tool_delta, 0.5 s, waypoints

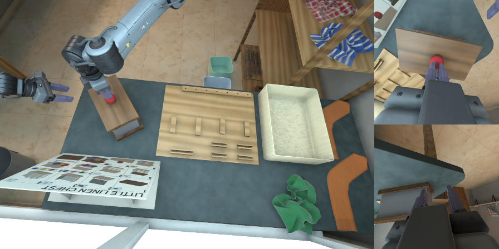R -483 705 420, 53 78 32, -52 1 85, 50. L -267 602 367, 0 100 0, -53 0 85, 9. Base. Camera 796, 6 92 38, 100 -7 0

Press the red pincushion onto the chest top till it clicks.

L500500505500500500498 B500500500
